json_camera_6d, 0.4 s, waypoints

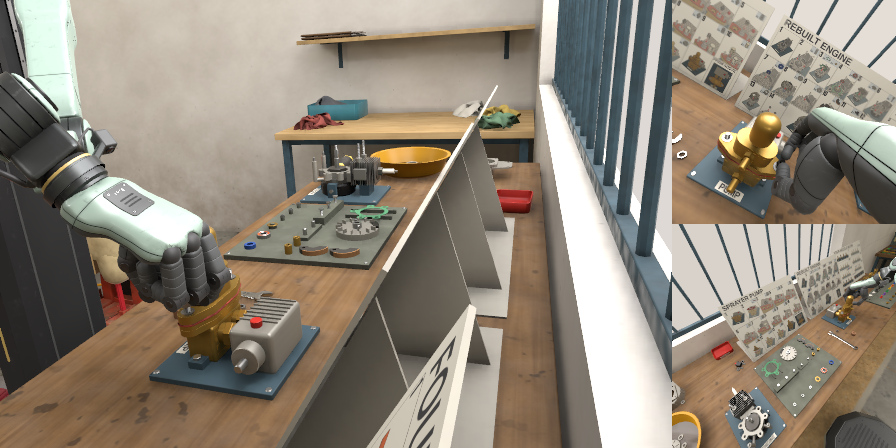R -168 94 605, 14 89 43, 94 2 -34, 0, tips 23 41 129, 25 67 131, 8 53 80, -13 50 71. Base. Camera 363, -7 -95 -32
{"arm": {"position": [-0.168, 0.094, 0.605], "rotation": [0.308, -0.452, 0.837, 0.942, 0.018, -0.336], "gripper": 0.000, "thumb": [0.023, 0.041, 0.129], "index": [0.025, 0.067, 0.131], "middle": [0.008, 0.053, 0.080], "ring": [-0.013, 0.050, 0.071]}, "base": [0.000, 0.000, 0.000]}

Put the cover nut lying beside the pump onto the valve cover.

{"arm": {"position": [-0.167, 0.095, 0.607], "rotation": [0.303, -0.452, 0.839, 0.943, 0.016, -0.332], "gripper": 0.000, "thumb": [0.023, 0.044, 0.127], "index": [0.025, 0.063, 0.129], "middle": [0.008, 0.053, 0.080], "ring": [-0.013, 0.050, 0.071]}, "base": [0.000, 0.000, -0.001]}
